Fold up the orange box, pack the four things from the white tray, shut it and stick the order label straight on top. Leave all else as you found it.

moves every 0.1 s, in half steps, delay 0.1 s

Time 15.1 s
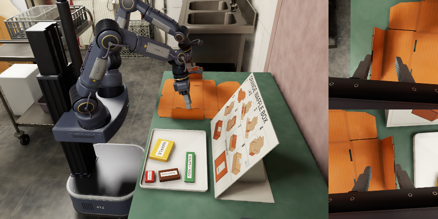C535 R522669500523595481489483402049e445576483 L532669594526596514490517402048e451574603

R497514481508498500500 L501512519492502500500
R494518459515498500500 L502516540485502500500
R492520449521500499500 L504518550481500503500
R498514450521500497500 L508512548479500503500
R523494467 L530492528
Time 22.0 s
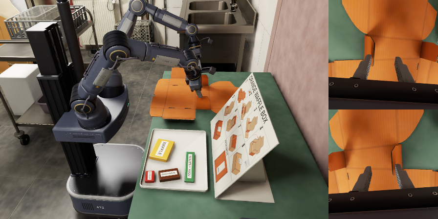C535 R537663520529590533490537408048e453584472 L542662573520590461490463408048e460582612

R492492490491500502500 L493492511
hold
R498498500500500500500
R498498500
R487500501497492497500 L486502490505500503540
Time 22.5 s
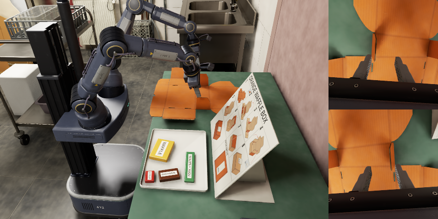C535 R535661518528592527490531405048e450581474 L541661575521592467489469405048e457579611

R461506500485472494500 L458514471518502511540
R439506497474454489500 L431524454529504518540
R431506495470448488500 L417530444536504522540
R431508497470448488500 L417542444538504522540
R436512500472450489500 L439562457529502518530
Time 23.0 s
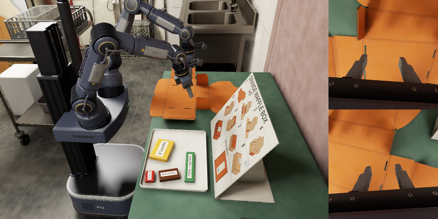C535 R524663517527594520520514403048e443577473 L528666566509599486490486401065e456577602

R432514507470448488500 L459578473516502510500
R428516515468450488500 L480570489505502503500
R424518524468450488500 L492552498502500500500
R420524531469450486500 L498536500
R418528537469450486500 L500528500
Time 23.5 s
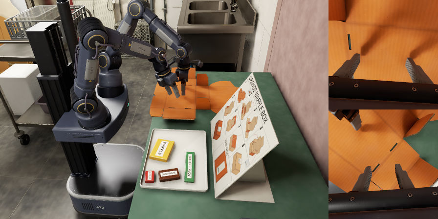C535 R505667520532595506563484424048e433572475 L519683560500600500489500401095e462580591

R419528541469452486500 L500524502
R421530542469452486500 L500524502
R421532542469450486500
R435532537470456486500e509500546
R460538529478468490500e523506549
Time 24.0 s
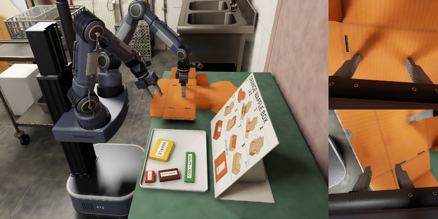C535 R481676532546589496585454475048e429569484 L519686560501600500489500401095e464581590

R483536518487478495500e524506543
R494520507e511504521
hold
R500500500 L498524501
hold
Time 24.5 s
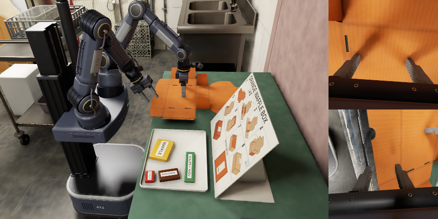C535 R477682535550586495586449491048e433570493 L519686560500600500489500401095e464581590

hold
hold
R504500501
hold
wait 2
R508512500
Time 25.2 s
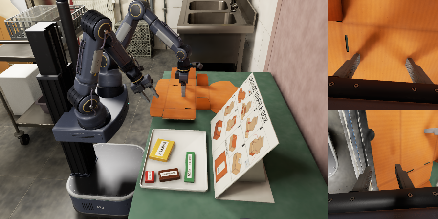C535 R477682535550586495586450490048e433570493 L519686560501600500489500401095e464581590

R515524500
R517526498
R517522498
R513504497500498500500
R508484500
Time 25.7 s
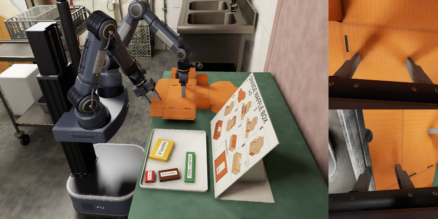C535 R481687535550586495586450491048e438572497 L519686560501600500489500401095e464581590

R504470501500500500500
R505464497
R507460481499500498500
R509456463499500496500
R516456469500500494500
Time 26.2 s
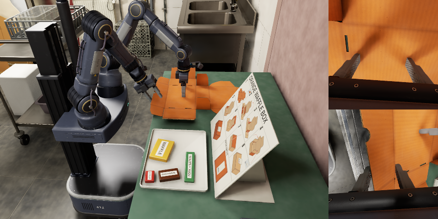C535 R482680534550586495586449491049e433570490 L519686560501600500490500401095e464581590

R526456486498500491500
R538460512497502487500
R545466526498502485500
R546474506498500483500
R545482476499500481500
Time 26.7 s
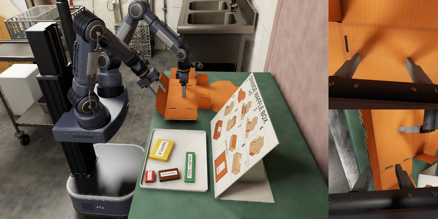C535 R489670532557582494581442492049e429569486 L520686559501600500490500400094e464581590

R547496469498500483500
R553510478497500487500
R551520488497502489500
R547524493499502489500
R544522497
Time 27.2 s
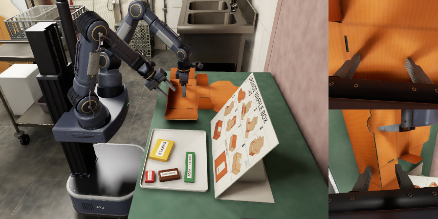C535 R502670528567574493573432493048e433570487 L520686559501600500490500400094e464581590

R540520496
R526512496
R509498496
R496500501500500500500 L502500500500500500500
hold
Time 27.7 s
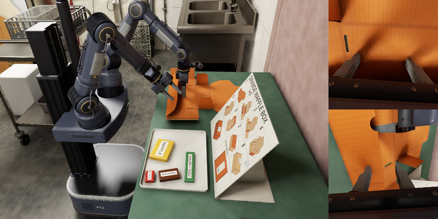C535 R509674527569572494572431493048e438572490 L519686559501600500490500400095e464581590

L500500500
hold
hold
hold
hold
hold
